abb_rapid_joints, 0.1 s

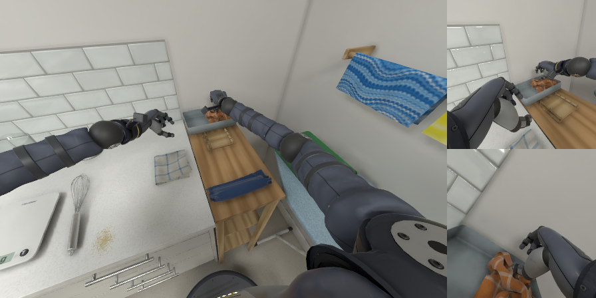R joints 66 24 -60 50 10 -27 54, 852 -235 1010, 60 -1 -80, 80 -1 60, 20, tips 15 23 124, 15 71 125, 6 44 74, -10 40 66, -21 39 60. L joints 88 36 -96 96 46 -24 83, 639 -3 1072, 15 -62 -77, -92 20 -34, 25, tips 15 -19 124, 15 -75 125, 6 -43 74, -10 -40 66, -21 -39 60. Torso joints 731. Base. Head -20 46. Camera 126 -28 1444, 66 -24 -72, -34 -94 0
T_ROB_R: MoveAbsJ [65.8,23.7,-59.9,50.4,10.1,-26.7,53.5], vmax, fine, tool0;
T_ROB_R: g_MoveTo 19.8;
T_ROB_R: Set_thumb [14.9,22.5,124.1];
T_ROB_R: Set_index [15.3,71.2,125.1];
T_ROB_R: Set_middle [6.3,43.5,74.3];
T_ROB_R: Set_ring [-9.9,40.0,66.2];
T_ROB_R: Set_little [-21.5,38.9,59.8];
T_ROB_L: MoveAbsJ [88.0,36.5,-96.2,95.9,45.9,-23.9,82.8], vmax, fine, tool0;
T_ROB_L: g_MoveTo 25.0;
T_ROB_L: Set_thumb [15.3,-19.1,124.3];
T_ROB_L: Set_index [14.9,-74.8,125.0];
T_ROB_L: Set_middle [6.2,-43.4,74.0];
T_ROB_L: Set_ring [-9.9,-40.2,66.3];
T_ROB_L: Set_little [-21.2,-38.9,59.9];
Set_torso [730.8];
Set_base [0.0,0.0,0.0];
Set_head [-20.1,45.7];

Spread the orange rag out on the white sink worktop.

T_ROB_R: MoveAbsJ [66.0,22.4,-59.7,48.0,9.3,-25.4,53.7], vmax, fine, tool0;
T_ROB_R: g_MoveTo 20.0;
T_ROB_R: Set_thumb [15.5,22.3,124.2];
T_ROB_R: Set_index [15.0,71.4,125.1];
T_ROB_R: Set_middle [6.2,43.5,74.4];
T_ROB_R: Set_ring [-10.0,40.0,66.5];
T_ROB_R: Set_little [-21.1,38.9,59.1];
T_ROB_L: g_MoveTo 25.6;
T_ROB_L: Set_thumb [15.2,-18.8,124.3];
T_ROB_L: Set_index [15.7,-75.4,125.1];
T_ROB_L: Set_middle [6.2,-43.2,73.3];
T_ROB_L: Set_ring [-9.9,-40.2,66.4];
T_ROB_L: Set_little [-21.4,-38.9,59.3];
